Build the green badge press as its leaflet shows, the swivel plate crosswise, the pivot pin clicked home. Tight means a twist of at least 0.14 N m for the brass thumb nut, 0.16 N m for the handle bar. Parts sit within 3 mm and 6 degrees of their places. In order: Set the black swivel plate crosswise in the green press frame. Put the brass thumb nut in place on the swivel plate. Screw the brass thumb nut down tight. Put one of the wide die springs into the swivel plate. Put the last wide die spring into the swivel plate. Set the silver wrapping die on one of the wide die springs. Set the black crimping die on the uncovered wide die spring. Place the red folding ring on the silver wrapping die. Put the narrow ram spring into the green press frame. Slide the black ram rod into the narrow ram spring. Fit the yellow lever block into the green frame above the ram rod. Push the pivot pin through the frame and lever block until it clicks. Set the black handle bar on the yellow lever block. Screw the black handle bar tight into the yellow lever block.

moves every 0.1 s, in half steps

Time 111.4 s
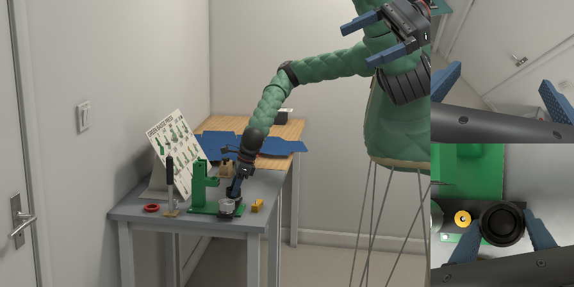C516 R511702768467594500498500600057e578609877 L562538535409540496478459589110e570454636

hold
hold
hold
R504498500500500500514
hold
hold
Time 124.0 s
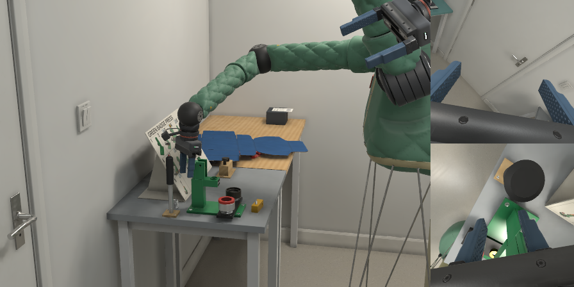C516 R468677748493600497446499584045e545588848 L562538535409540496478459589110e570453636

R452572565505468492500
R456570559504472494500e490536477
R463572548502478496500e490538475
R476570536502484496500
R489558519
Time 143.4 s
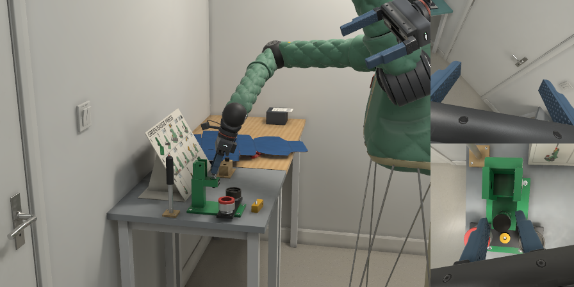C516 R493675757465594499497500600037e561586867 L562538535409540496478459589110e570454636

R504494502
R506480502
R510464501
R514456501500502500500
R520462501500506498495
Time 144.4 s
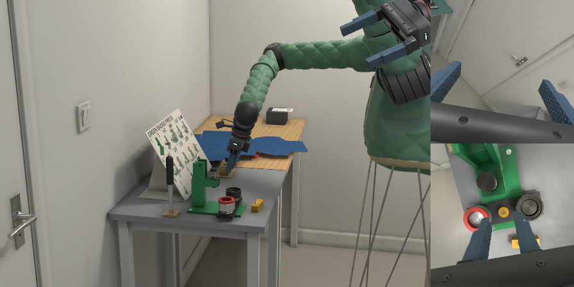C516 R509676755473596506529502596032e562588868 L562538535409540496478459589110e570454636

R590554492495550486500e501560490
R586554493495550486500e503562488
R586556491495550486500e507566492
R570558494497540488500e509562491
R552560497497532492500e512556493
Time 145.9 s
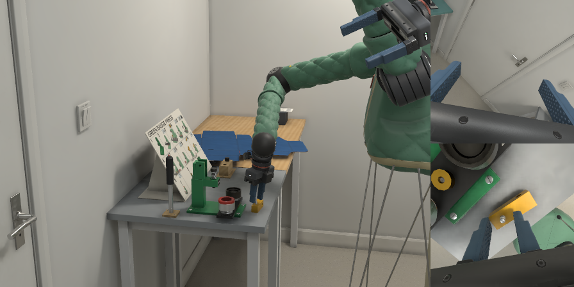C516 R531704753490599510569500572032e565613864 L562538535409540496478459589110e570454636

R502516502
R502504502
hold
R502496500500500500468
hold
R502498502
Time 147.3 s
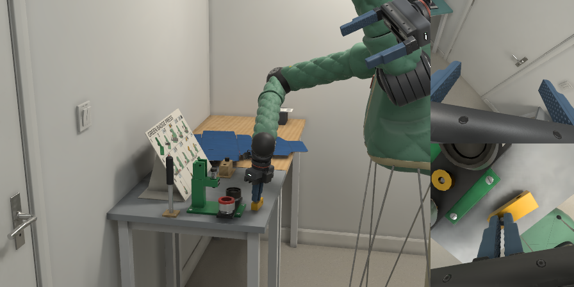C516 R531701753490599510568500573007e566612865 L562538535409540496478459589110e570454636

R478404503498472502500e491434515
R466394506500458502500e491422517
R458394507500448504500e493416516
R454396507498444504500e497418514
R456404505498446504500e503428518
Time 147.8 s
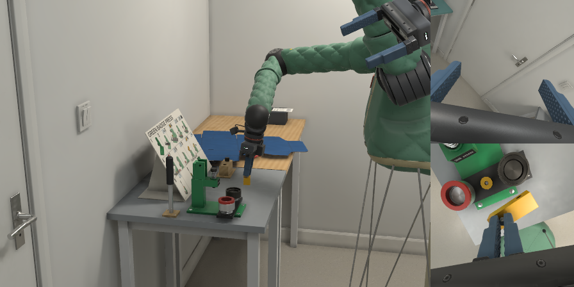C516 R523679754485599504541502591007e564592869 L562538535409540496478459589110e570454636

R456410507498444504500e507434518
R460422507498446504500e507444512
R460432507498448504500e507454510
R458440507498448504500e506464508
R456452507498446504500e504472504
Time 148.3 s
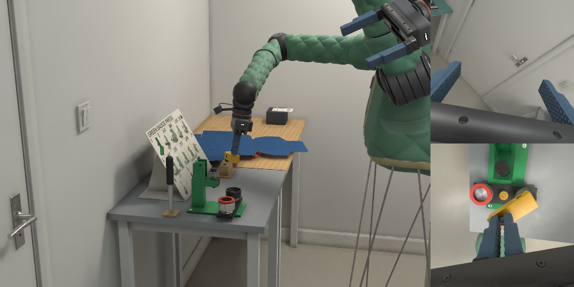C516 R510657755482598493488504599007e567578873 L562538535409540496478459589110e570454636

R458464505498444504500e502480502
R458476505498442504500e500486502
R460484507498444504500e498492498
R458492507498444504500
R458492507498446506500
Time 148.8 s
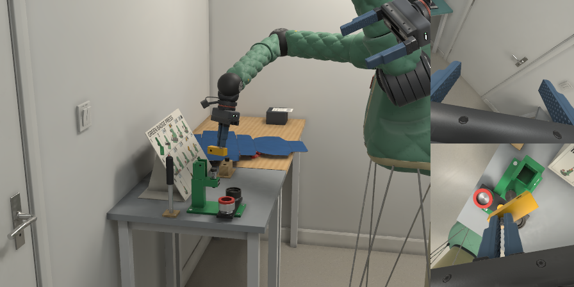C516 R499652757485597483441505581007e567574874 L562538535409540496478459589110e570454636

R464500506498450506500
R470504506498456504500
R482516503498472502500
R492526503500486502500
R500520502
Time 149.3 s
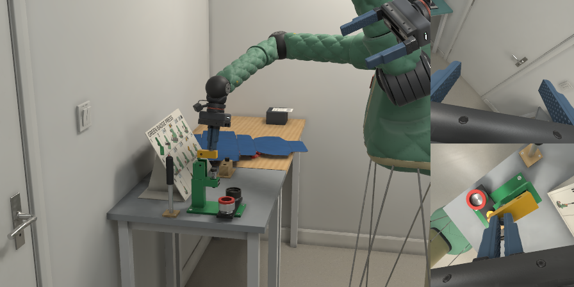C516 R492656757489597478418504558007e566577873 L562538535409540496478459589110e570454636

hold
hold
hold
hold
R504500500498498500500
R504504500498496500500
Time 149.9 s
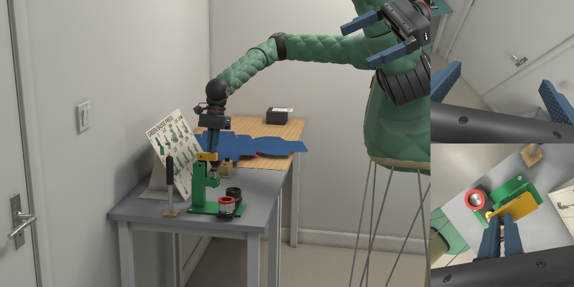C516 R492658757489597477418504557007e566578873 L562538535409540496478459589110e570454636

R504504504500496502500e498502498
R504502506e498498498
R502502504506500500500
R502506502512500497500
R500512498514500497500
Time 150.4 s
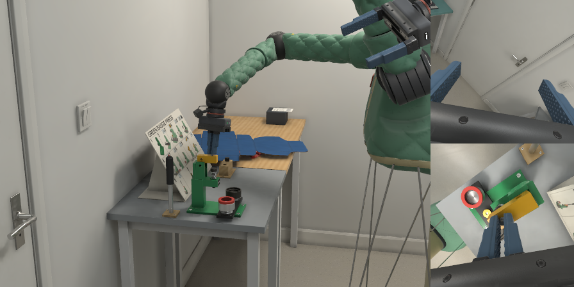C516 R492660757490598482417502556007e564577871 L562538535409540496478459589110e570453635

R500518498514500497500
R500520498
R500514500
R502508502
R502502502
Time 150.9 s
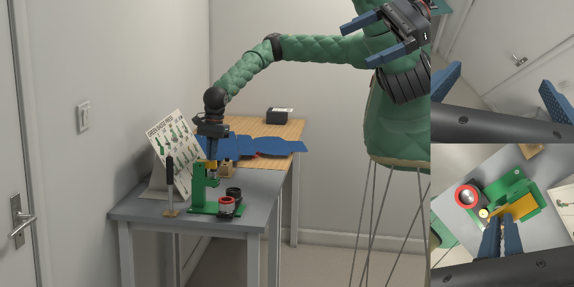C516 R491665757491599487417500556007e561578868 L562538535409540496478459589110e570453636

hold
hold
hold
hold
R502500502500500500514
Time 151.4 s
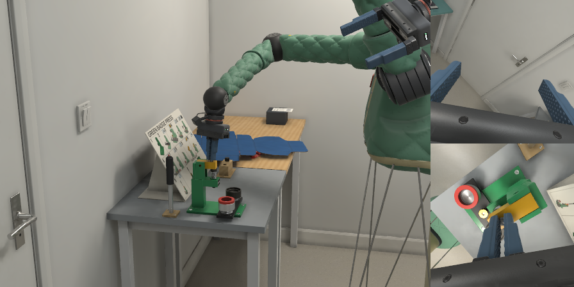C516 R491665757491599488417500556007e560578867 L562538535409540496478459589110e570453636

hold
hold
hold
R504494502
R504478502
R504460504
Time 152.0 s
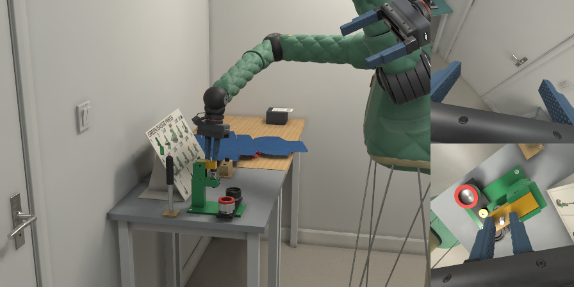C516 R491664757491599488417500556021e561578868 L562538535409540496478459589110e570453636

R505452510500502500500
R507456520500506500519
R511480541500516500500e524488525
R512502565500526500500e536500534
R514520587498534500500e551510545
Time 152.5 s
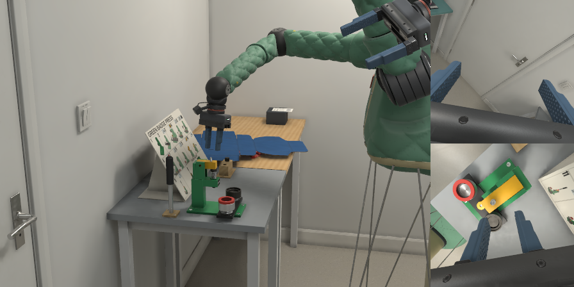C516 R493657765490599489423500564040e567574873 L562539535409540496478459589110e570454636

R517526603498540502500
R519528609500542502500
R519528611500544500500
R517528609500544500500e565516542
R517530609500544500500e565512540 Le489504509
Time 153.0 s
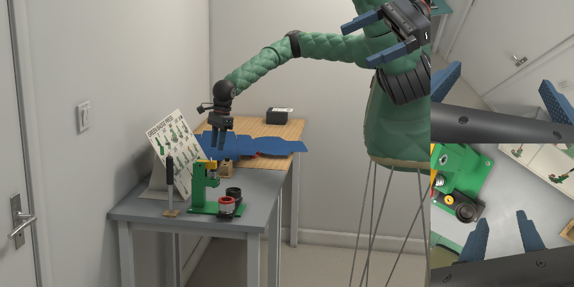C516 R497665792486599492452500588040e586578887 L562538535409540496478459589110e570453636

R517528609500544502500e564512536
R519532611500544500500e564516534 Le489514515
R517526611500544500500e560508530
R519532611500544500500
R519526607500544502500
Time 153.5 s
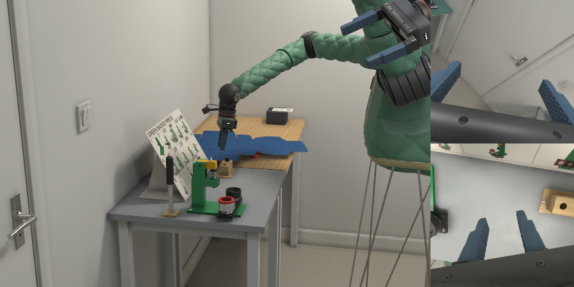C516 R501673821484599498490501600040e604580897 L562538535409540496478459589110e570455636

R519526605502542502500
R519528607502544500500e547508517
R519528605500542500500e541504513
R517528607500544502500e539506512
R516528599500540502500
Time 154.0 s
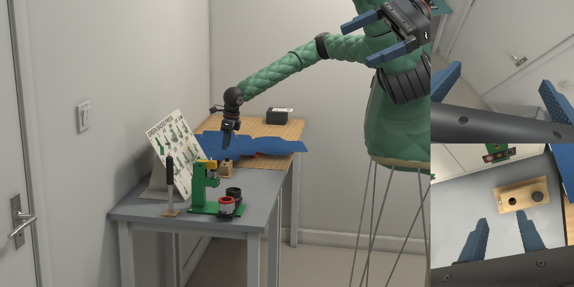C516 R505681847484599504525501597040e619582902 L562538536409540496478459589110e569454636

R513532581500534500500
R510540563502526500500
R504542534502514500500
R501540514
R500524502
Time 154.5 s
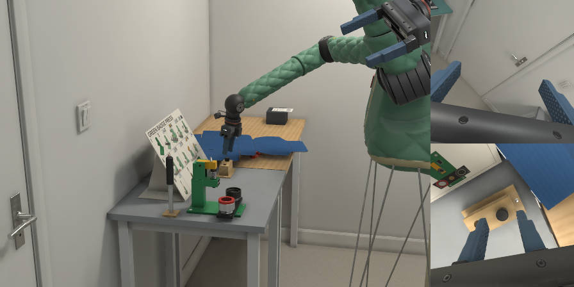C516 R508692864485599507547501588040e623586903 L562538536409540496478460589110e569454636

hold
hold
hold
hold
R500498498500502500500
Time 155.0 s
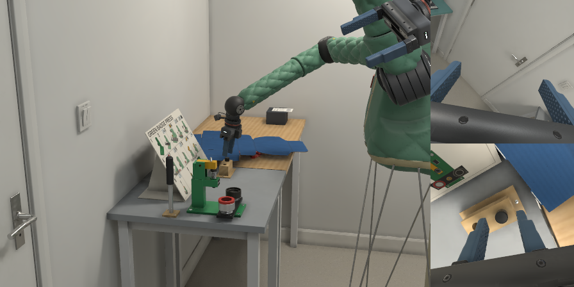C516 R508693864485599508547500588040e623586903 L562538536408540496478459589110e569454636

R500496494
hold
hold
hold
R502508498
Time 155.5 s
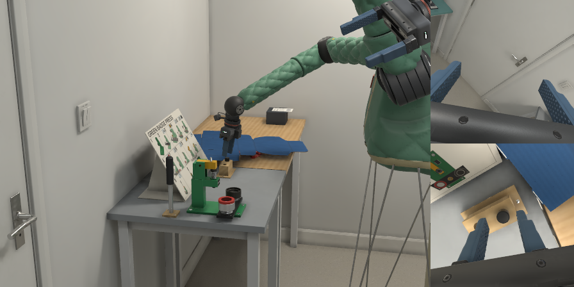C516 R507693863485599508548500588040e622586903 L562538536409540496478459589110e569454636

R502520498500500502500e484506495
R502526498
R500522500
R500514498
hold
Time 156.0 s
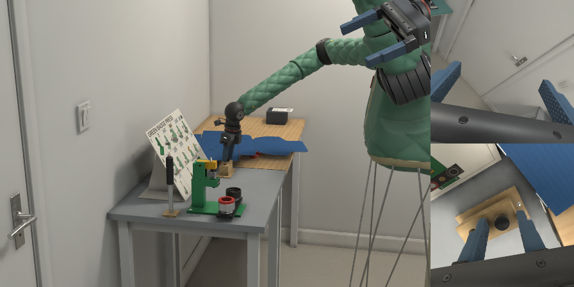C516 R507699864484598508548501588040e621588902 L562538536409540496478460589110e569454636

hold
R502494498502500500460
hold
hold
hold
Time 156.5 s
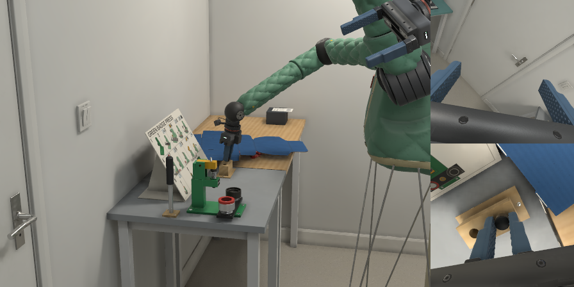C516 R507699864484598508548500588019e620588902 L562538536409540496478459589110e569454636

hold
hold
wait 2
R502478498
R502456498
R500440498
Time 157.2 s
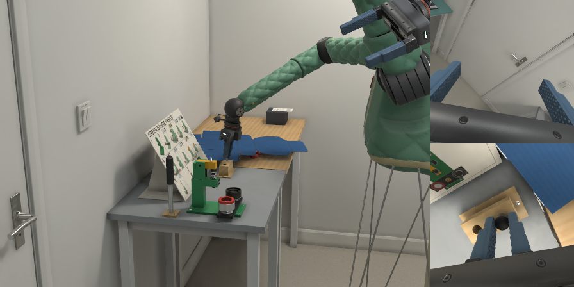C516 R507695864484598508548500588019e622587902 L562538536409540496478460589110e569454636

R501438492496498500500
R496450476488498505500
R491472452477496510500e500496500
R485484425463494512500
R480484409453494517500
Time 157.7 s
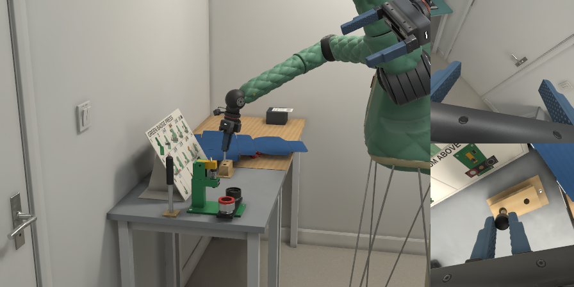C516 R504685852478597488544521587019e625584903 L562538536409540496478459589110e569454636

R477482397447494519500
R478478399447494521500
R477476397445492522500e492530495
R479476397445492522500
R480474399447492519500
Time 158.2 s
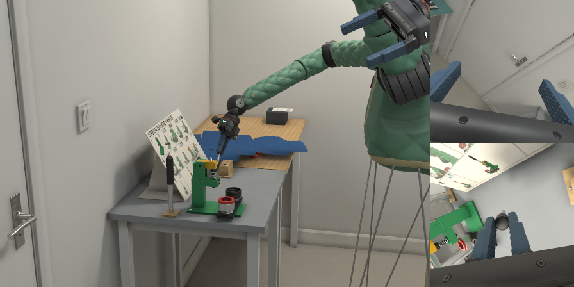C516 R499681829465579450533561572019e626591903 L562538536409540496478459589110e569454636

R480474399445494520500
R480474403447494519500
R482476407449494519500e485586477
R484476409451494519500e484594471
R484474413451494519500e486606465
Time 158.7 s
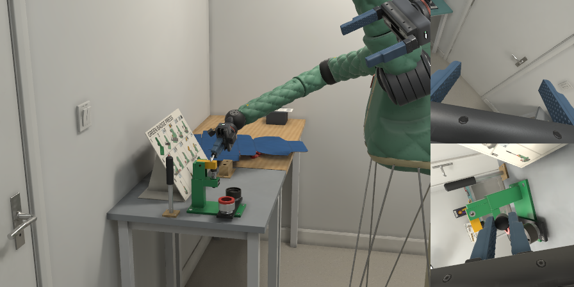C516 R493674803459539418515592536019e624609899 L562538536409540496478459589110e569454636

R484472409449492519500
R484472407447492521500
R485476417457496517500
R488484431469498512500
R490488442482498507500
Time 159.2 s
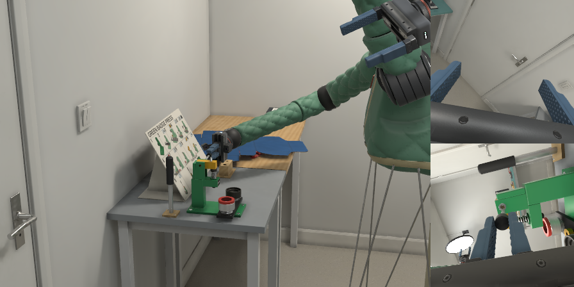C516 R488669783460501408500600501019e621636887 L562538536409540496478459589110e569454636

R493494450
R496496466
hold
hold
R502496500
hold
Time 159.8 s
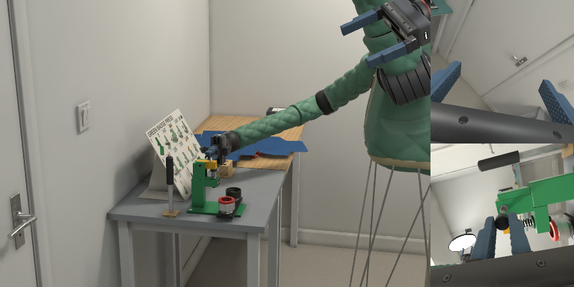C516 R487669778461500408500600500019e619640884 L562538535409540496478459589110e569454636

R498498496500502500500
R494500494
R493500490500502500500
R497498488
R499496488
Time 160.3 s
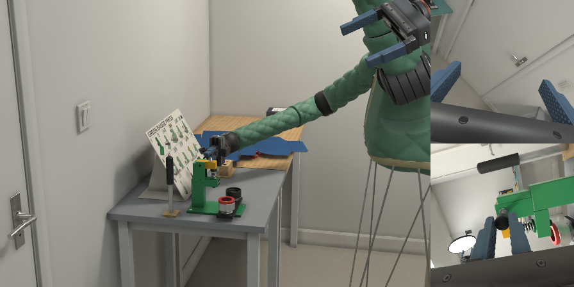C516 R486669776459500409500600500019e617641883 L562538535409540496478459589110e569454636

R502496494
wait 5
R502498500
hold
hold
hold
R502496494
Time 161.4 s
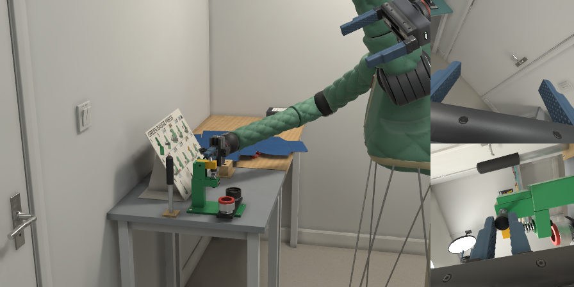C516 R486669775459500409500600500019e617641883 L562538535409540496478459589110e569454636

R499496488
R499498482
R497498480
R497496478
R496496476
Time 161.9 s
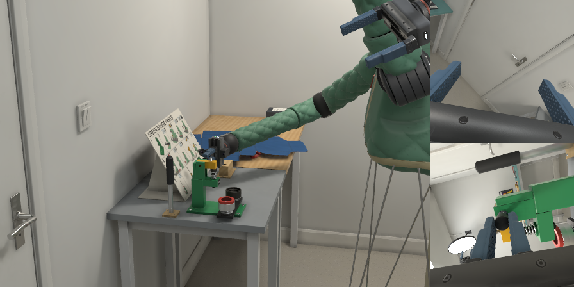C516 R485669771459500409500600500019e615642882 L562538536409540496478459589110e569454636

R496496474
R496496474
R496496470
R496496468
R496496470
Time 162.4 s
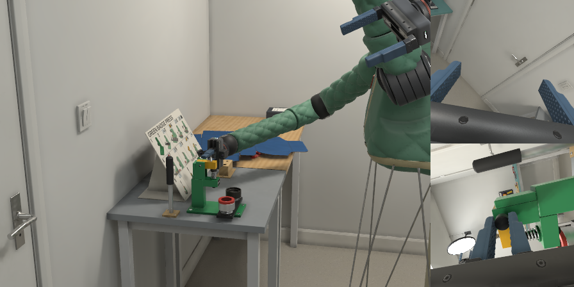C516 R484669767459500409500600500019e613644880 L562538536409540496478459589110e569454636

R496496474
hold
R499496484
hold
hold
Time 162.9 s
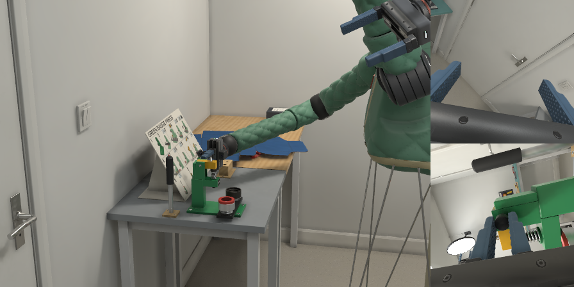C516 R483669766459500409500600500019e612644879 L562538536409540496478460589110e569454636

R499496490
R502496494
R502496500
R502498502
R502498502
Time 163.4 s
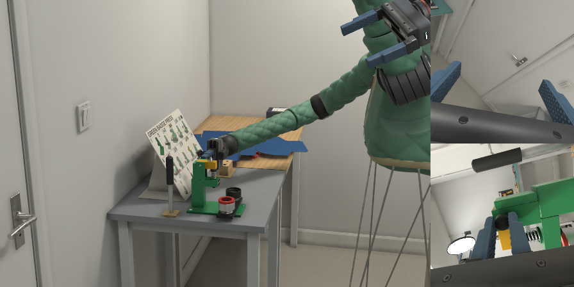C516 R483669766459500409500600500019e612644879 L562538535409540496478459589110e569454636

hold
hold
hold
R502498502500500500514
hold
hold
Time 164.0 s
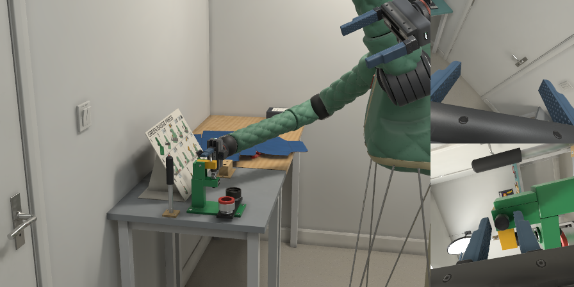C516 R483670766459500409500600500033e612644879 L562538535409540496478459589110e569454636

R504496502
R504496504
R507496520
R510496537e511486511
R507496546504498500500
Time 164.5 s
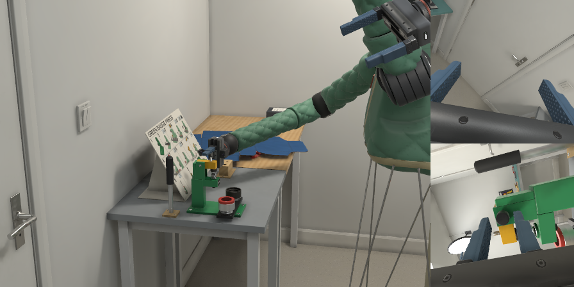C516 R485669772459500409500600500033e615643881 L562538535409540496478459589110e569454636

R499492540510496501519
R479488517524488502500e458462507
R458482501536482504500e428454497
R441476490546478503500e405446486
R437476488552476503500e398440478
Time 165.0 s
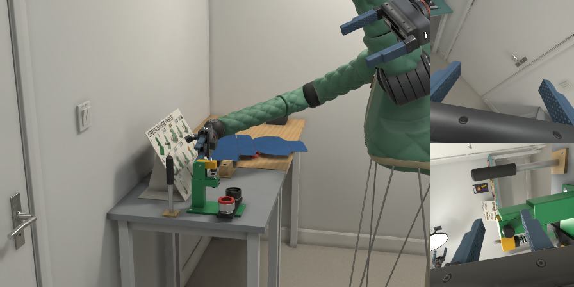C516 R475666774472525407496596527052e604631883 L562538536409540496478460589110e569454636

R439474488554476505500e392428475
R443474488554476505500
R449472483554476505500
R457474479552476503500
R464472472552476503500
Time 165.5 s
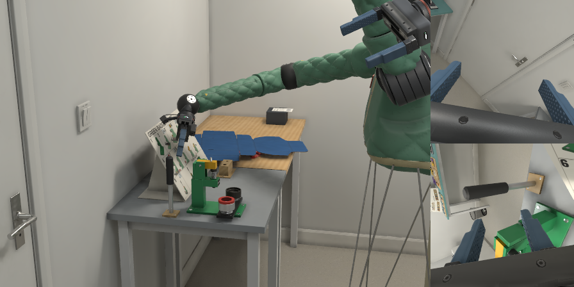C516 R461660770489565425483573566052e578610876 L562538535409540496478459589110e570454636

R470472468552476505500
R476470461552478505500
R483470455552478505500
R491468446554476505500
R496468444554476503500e414414411
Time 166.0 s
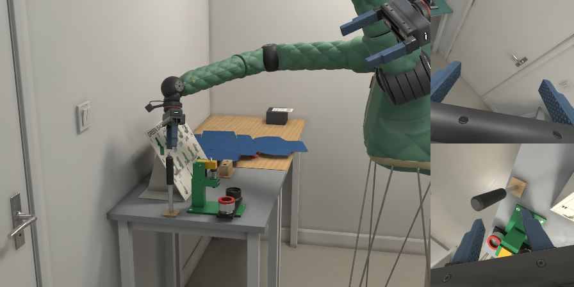C516 R456654759499592461464536586052e556588862 L562538535409540496478459589110e570454636

R498466444552476503500e420418405
R499466446550476505500e423426399
R499482456542480503500
R500500468532486502500
R501522484518492501500
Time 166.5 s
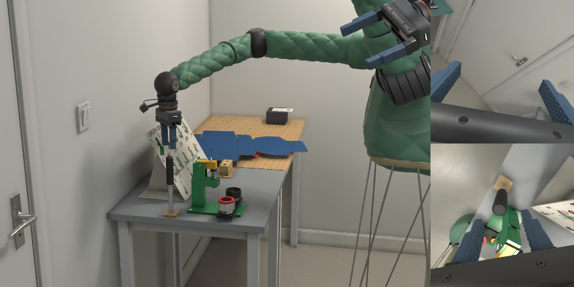C516 R454650747500600497449502586052e540571841 L562539535409540496478459589110e570454636

R502534494508496501500
R504524500
R504508500
R504498500500500500500
hold
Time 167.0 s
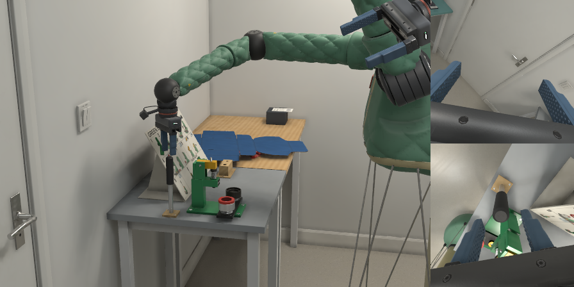C516 R454655746500600499448500586052e538572838 L562538535409540496478459589110e570454636

hold
hold
R502496504
hold
hold
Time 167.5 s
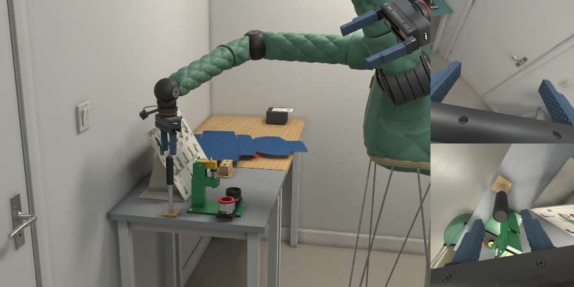C516 R454655746500600499448501586052e538572838 L562538535409540496478459589110e570454636

hold
hold
hold
R504512500502498500500
R504528498
R504540498
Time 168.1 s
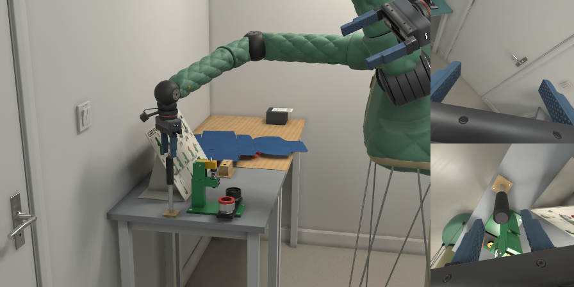C516 R455658746500600500447500585052e538573837 L562538535409540496478459589110e570454636

R502538500
R502536502
R504530502
R504518502
hold
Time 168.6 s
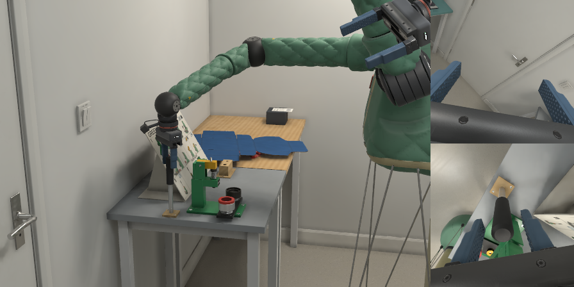C516 R455667746500600500448500585052e537578836 L562538535409540496478459589110e570454636

hold
R502496500500500500460
R502498502500500500460
R502498502500500500460
R504498502500500500460
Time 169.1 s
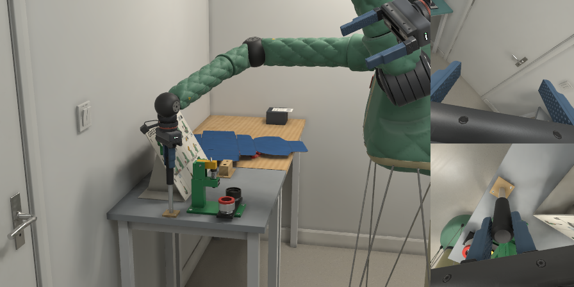C516 R455667746500600500448500585026e537579836 L562538535409540496478459589110e570454636

R504496502500500500474
hold
hold
hold
R502476500
R504454502
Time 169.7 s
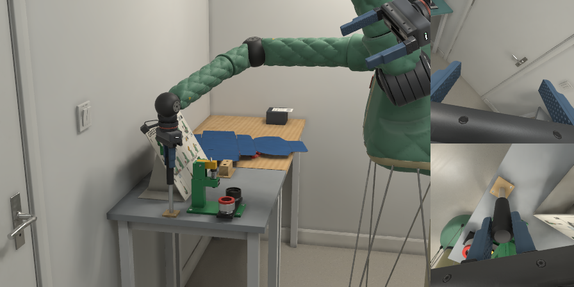C516 R455666746500600500448500585026e537578836 L562538535409540496478459589110e570454636

R508438501500496500500
R516434501498490502500e502470504 Le486506507
R538428498500474502500
R558422498500460500500
R574420497500448498500
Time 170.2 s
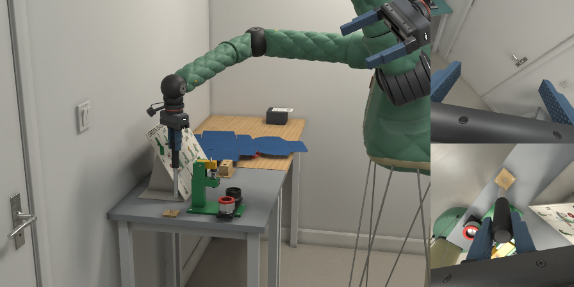C516 R462649745499600501434499575026e540568842 L562538535409540496478459589110e570454636

R576416497500444500500
R578414497500444500500
R578410497500444500500
R576416503500446498500
R567422512500448498500e526464528
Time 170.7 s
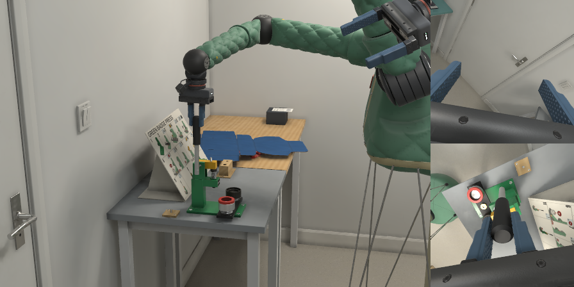C516 R481628744499600500406499535026e548557851 L562538535409540496478459589110e570454636

R554426535500452500500
R541434553500458500500
R528450560500466500500
R517472553500476498500
R508498536500484500500
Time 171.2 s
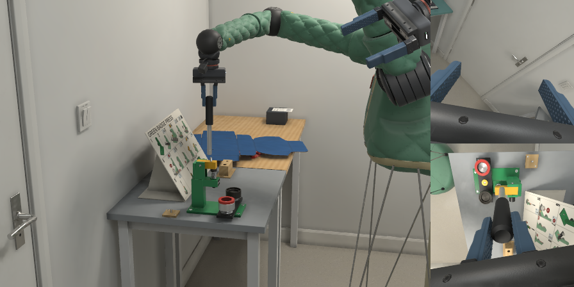C516 R490615754499600500400499502026e558552862 L562538535409540496478459589110e570454636

R505516518500492500500
R502514506
hold
hold
hold
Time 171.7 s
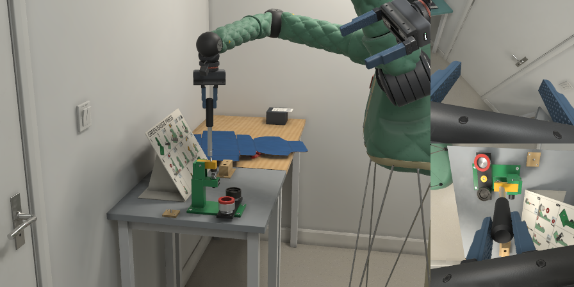C516 R490617757499600500400499497026e559553864 L561538535409540496478459589110e570454636

hold
hold
R506500500
R508504496502500500500
R508508496
